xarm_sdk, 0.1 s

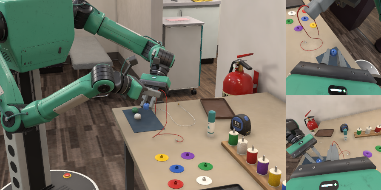R 728 39 1036, 35 84 -40, 91 -42 -8, 0. L 647 83 959, 21 -72 -66, -96 -28 0, 24. Camera 1476 -873 1480, -62 70 -36, 75 66 -1
right.set_servo_cartesian([727.6, 38.8, 1035.8, -168.9, -65.8, 55.2])
right.set_gripper_position(0)
left.set_servo_cartesian([646.6, 83.1, 958.6, 179.9, -48.4, -73.7])
left.set_gripper_position(183)

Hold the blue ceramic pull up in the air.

right.set_servo_cartesian([720.9, 60.1, 1049.5, -165.3, -65.1, 51.3])
left.set_servo_cartesian([643.9, 103.5, 967.9, 179.8, -48.5, -76.1])
left.set_gripper_position(0)
